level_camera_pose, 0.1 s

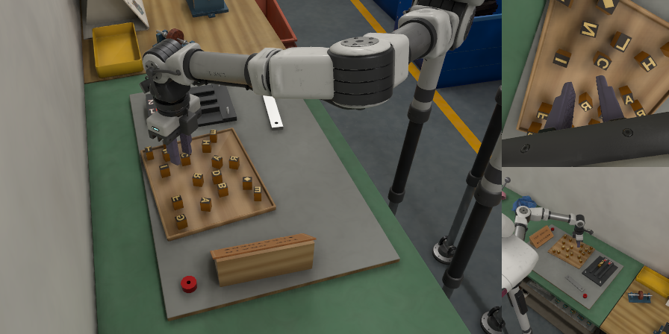R -168 696 787, -1 100 1, 54 0 84, 28. Base. Camera 772, -2 68 73, 100 3 0
R458674447499600501554500584028 B500500500

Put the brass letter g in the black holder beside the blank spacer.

R459674430499600501572500570028
